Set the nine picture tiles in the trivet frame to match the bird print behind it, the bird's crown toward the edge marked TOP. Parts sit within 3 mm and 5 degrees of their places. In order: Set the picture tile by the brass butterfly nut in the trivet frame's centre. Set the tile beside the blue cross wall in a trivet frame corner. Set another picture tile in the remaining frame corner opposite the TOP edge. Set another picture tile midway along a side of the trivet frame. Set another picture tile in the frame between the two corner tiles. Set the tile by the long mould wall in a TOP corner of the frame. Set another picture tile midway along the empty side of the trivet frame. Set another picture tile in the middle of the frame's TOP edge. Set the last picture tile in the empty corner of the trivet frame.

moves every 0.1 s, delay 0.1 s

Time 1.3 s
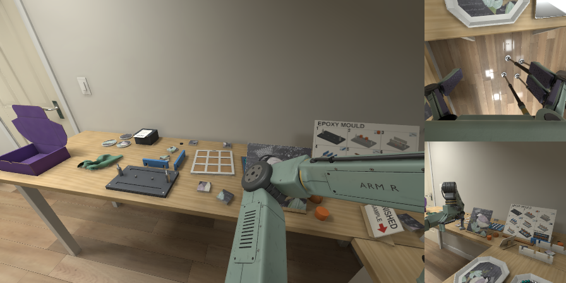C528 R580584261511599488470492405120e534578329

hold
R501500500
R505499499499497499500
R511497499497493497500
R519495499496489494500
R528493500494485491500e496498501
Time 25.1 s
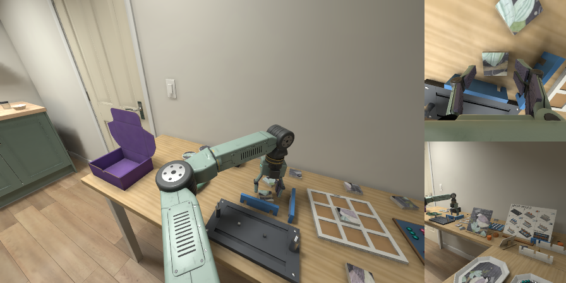C528 R557623367500600500599500485076e476576328

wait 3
R500505500500499501500
R501509501
R501511501
R500511500
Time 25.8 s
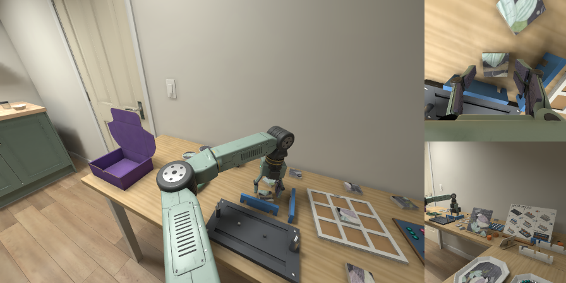C528 R557625368499600500599500485076e477577328

R500509500
R500506500501500500470
R500504500
hold
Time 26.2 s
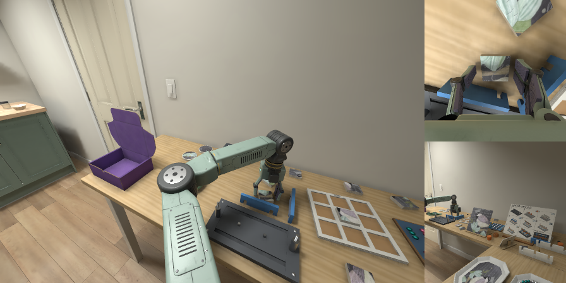C528 R557629368499600500599501485072e476579328

hold
hold
hold
R500494500
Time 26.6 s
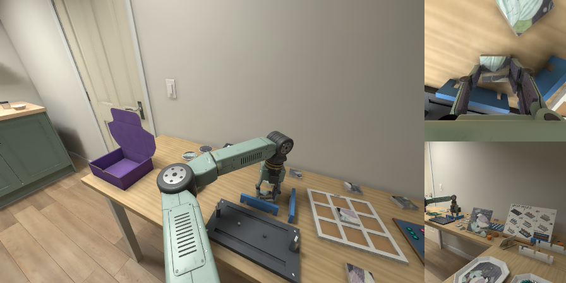C528 R557629368499600500599501485055e476579328

R500488500
R501478499501504499500
R502471498503509498500
R505466496509516497500
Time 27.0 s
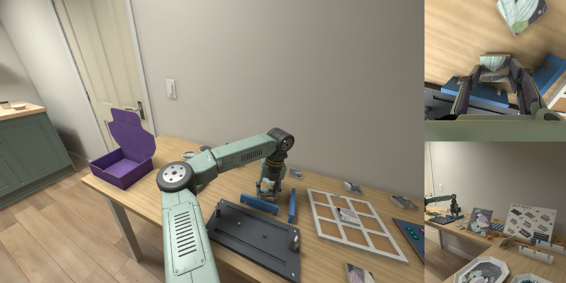C528 R557623367500600501598500482055e476575328

R509464493516521496500
R514468489522524495500
R518474486525526495500
R521481484527527495500
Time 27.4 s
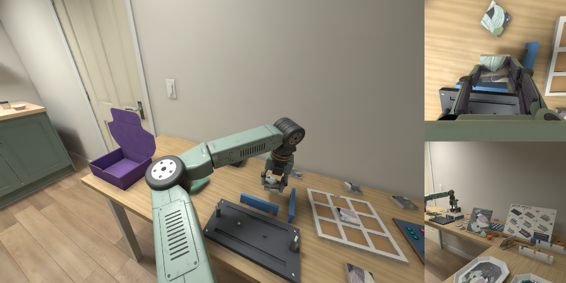C528 R560611365508598521590501457055e471570325

R523486483528526496500
R524491482527526498500e487505494
R526495482527526500500
R527498482527526503500
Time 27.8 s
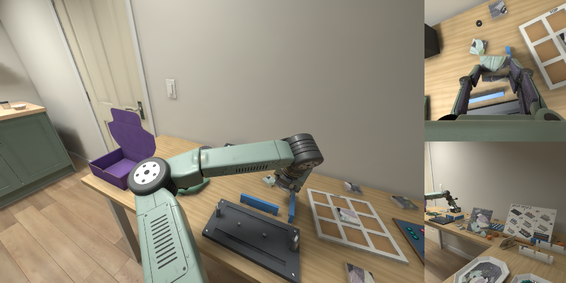C528 R570604358527582551569521430055e464570321

R528499482526527506500
R530500481523528510500
R530501481519528514500
R531501481517528517500
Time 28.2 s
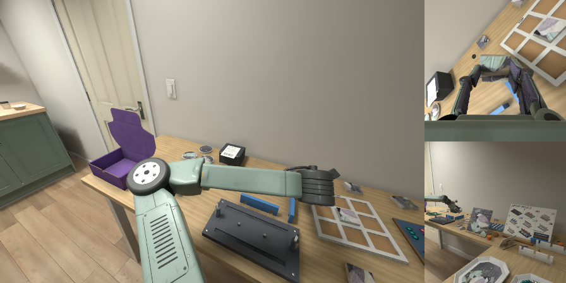C528 R581604350544563564536553423055e465569321

R531500481516528519500
R532499481517528520500
R532499480517528520500e526489507
R531499480515528520500e527495508
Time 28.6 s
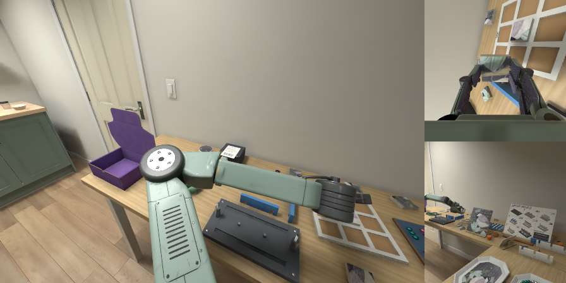C528 R594604342553560559489574434055e473560323

R531499481511527522500e530499510
R530498483506526524500e536501511
R530499483502526527500e542500510
R530499484499527528500e548493506
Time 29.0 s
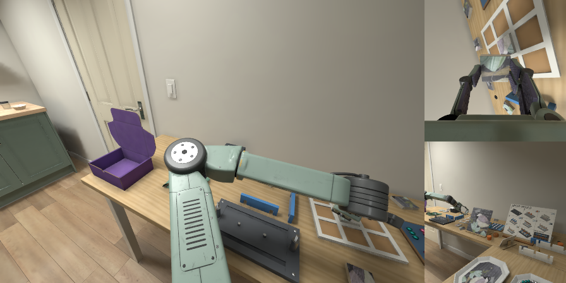C528 R607604334554568549444573460055e487559327

R529500484496526528500e553489502
R529501484493526528500e559491499
R529505484492526527500e563499497
R529510484491526525500
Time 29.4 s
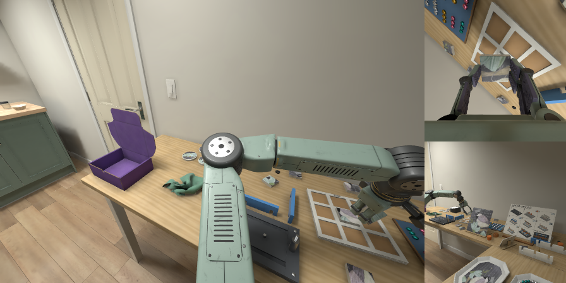C528 R620604327536589526410541486055e509556328

R528515484490525524500
R523521487491523519500
R518526490493521515500
R510527495496516509500
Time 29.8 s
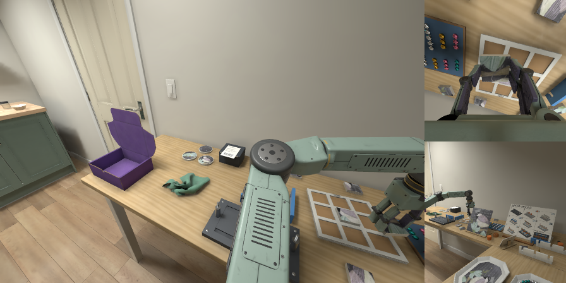C528 R631610320509600504402508518055e536560324

R505524498498511504500
R501517500
R500511501
R499506500
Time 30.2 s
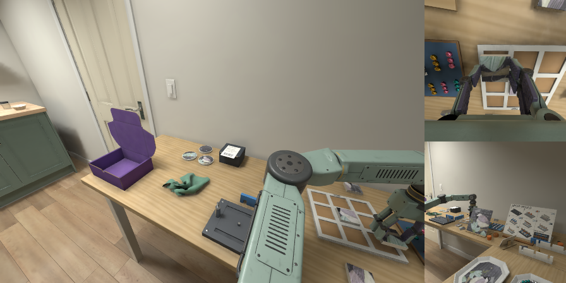C528 R634620319501600500406501534055e543566323

R500503500500500500500
hold
hold
hold
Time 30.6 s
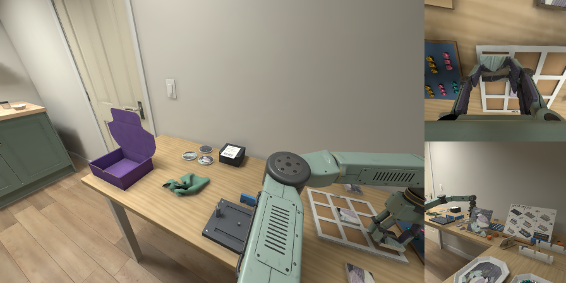C528 R634622319501600500406501534055e543567323

R499503500500500501500
R499507500
R500510500
R500508500
R500507500
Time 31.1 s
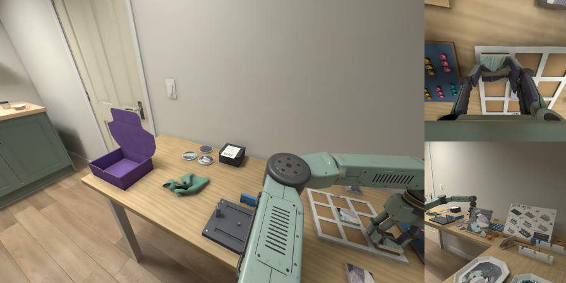C528 R634624319500600500406500534055e543568324

R500506500
R500506500
R500504500
R500502500
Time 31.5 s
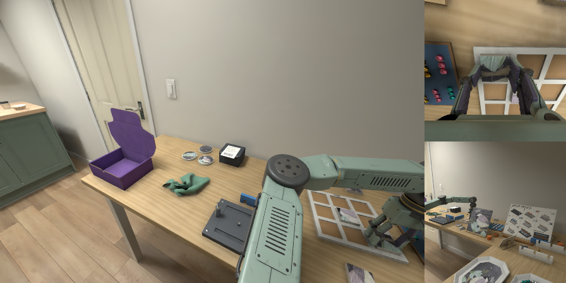C528 R634627319500600500406500534055e543569324

hold
R500501500501500501500
hold
hold
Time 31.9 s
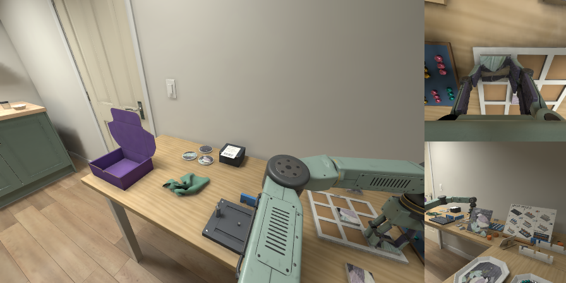C528 R634627319500600500406500534055e544570324

R500501500500500500511
hold
R500500500
R500498500
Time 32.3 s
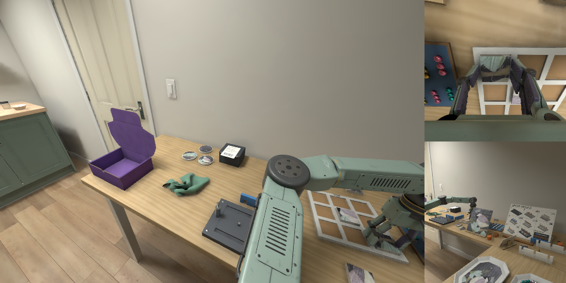C528 R634628319499600500406500534065e544570324

R500493500
R500488500
R499479499501501499500
R499471497502503498510
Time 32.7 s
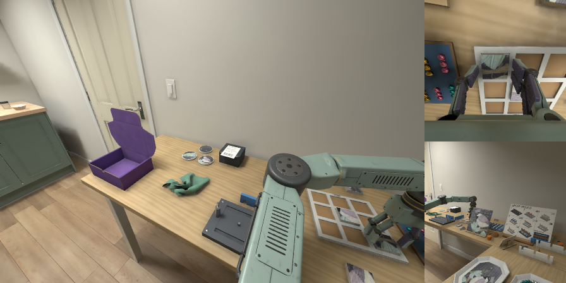C528 R634624319500600500406500534066e544568323

R496464489505506492500
R493463478509509485500
R488469465512512481500
R484478453511515482500
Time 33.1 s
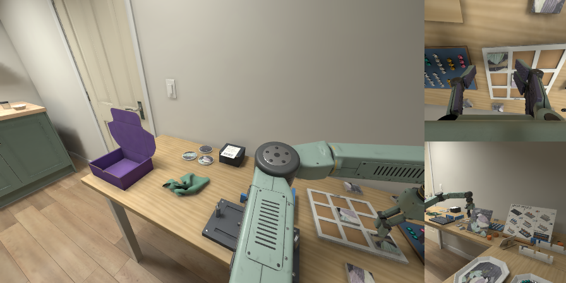C528 R631609312515598509411510544076e536560324

R481490446507518490500
R478498443503520500500e497509504
R478508447498519511500e518517502
R480517453495517519500e530514497
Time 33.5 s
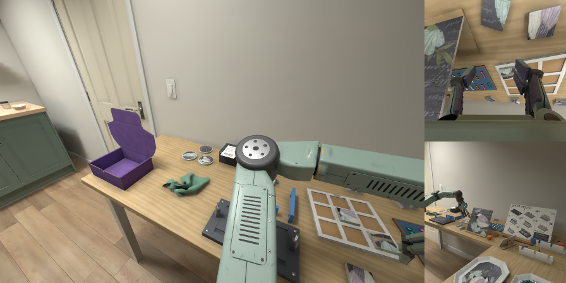C528 R623605290529595512426514566076e526557326

R485526465494514520500
R489532475494512518500
R493531487496509513500
R497526494498506508500e510505498
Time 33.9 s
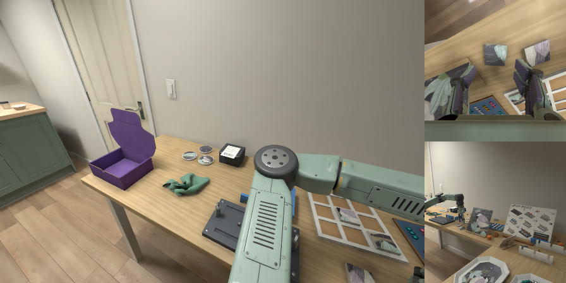C528 R617616277505600502439502579076e537563325

R499519497499503504500e506501498
R500512499e501501500
hold
hold
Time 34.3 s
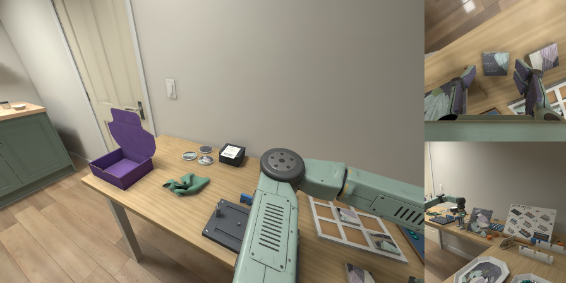C528 R616624276500600501442499581076e540565324

R500500500
hold
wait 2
R499504500499500500500
R499508500499499500500
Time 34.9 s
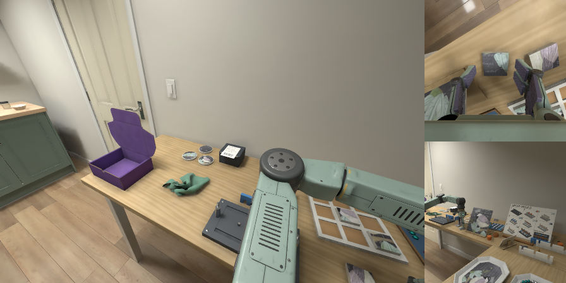C528 R616624276500600501442499581076e540565324

R499511501
R500510501500499500500
R500509500
R500507500500500500470
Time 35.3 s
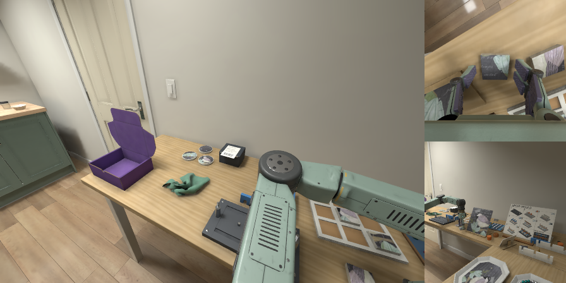C528 R616628276500600500441500580076e540567325

R500504500
R500502500
hold
hold
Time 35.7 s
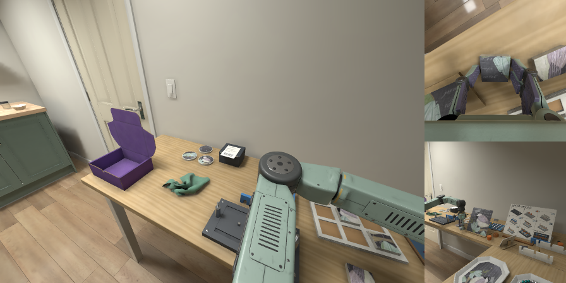C528 R616629276500600500441500581060e540568325

hold
hold
hold
R500494500
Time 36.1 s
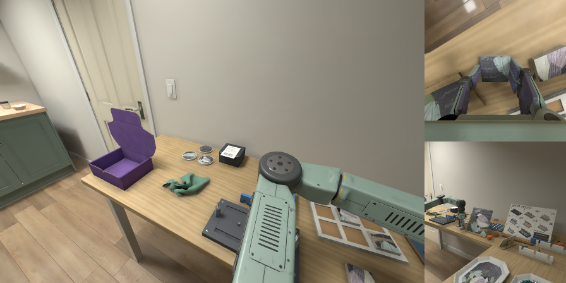C528 R616629276500600500441500581055e540568325

R500487500500499500500
R500480500500494500500
R499475501500488499500
R499471504501479495500
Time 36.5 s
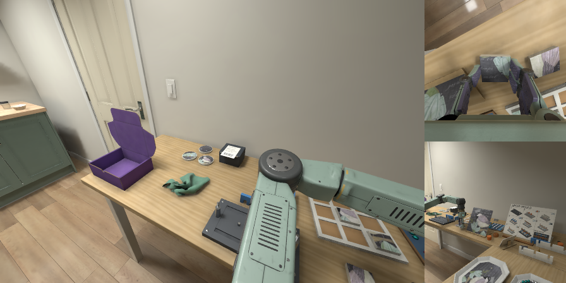C528 R616622276500600500434501575055e539564324

R499470507502472491500
R498472510501467489500e476485503
R497475514500464487500e474497507
R497480517499463485500e473500507
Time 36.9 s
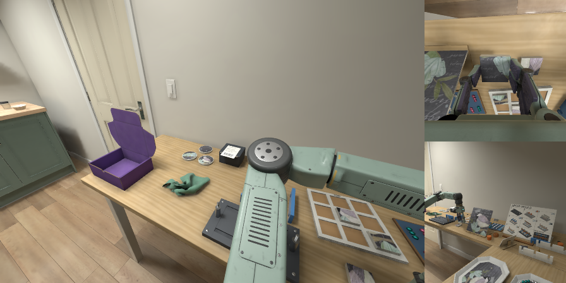C528 R615611280513599504411510544055e532558325

R496483520498463485500e469494505
R495487521496463486500
R495490522495462486500
R495493522493462487500
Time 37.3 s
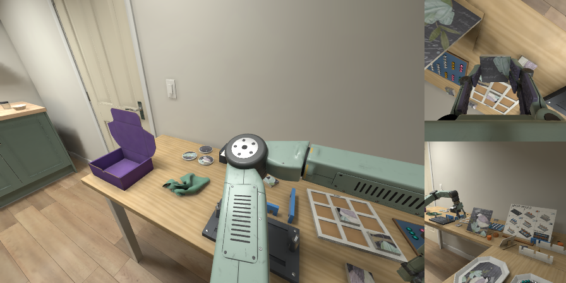C528 R614605288529595511405530493055e520557327

R495494523492462488500e482512506
R495496523490462490500e487518507
R495498523489462491500e487510504
R494499523489462492500e485501501
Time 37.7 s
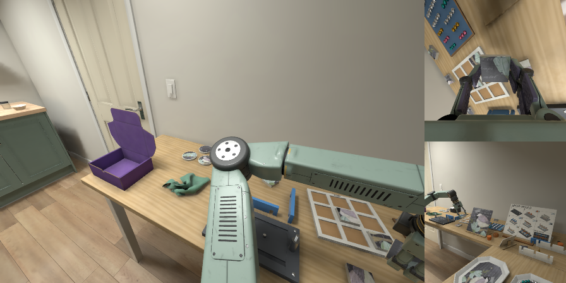C528 R611603297536592517429539441055e511559329

R493499522489463491500e485500500
R493501523489462491500e485501500
R493501523488462491500
R492501523488463493500
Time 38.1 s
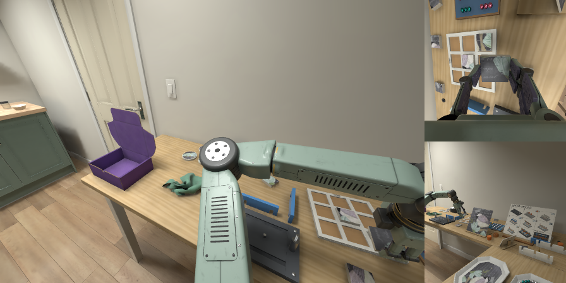C528 R609603307536591522476532408055e505560329

R492501523487463495500
R492503523485463498500
R492505523484463501500
R491507523484463504500
